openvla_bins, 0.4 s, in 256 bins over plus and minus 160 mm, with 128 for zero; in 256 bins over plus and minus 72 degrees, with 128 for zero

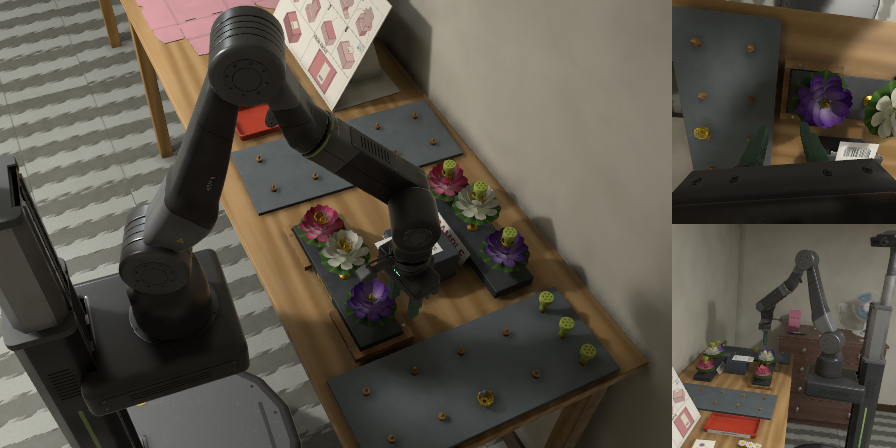R 121 139 1359, -1 65 76, -59 -62 52, 41. Base. Camera 2060, 0 -65 -76

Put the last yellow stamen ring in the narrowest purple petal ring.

183 174 107 128 127 126 96 128 128 128
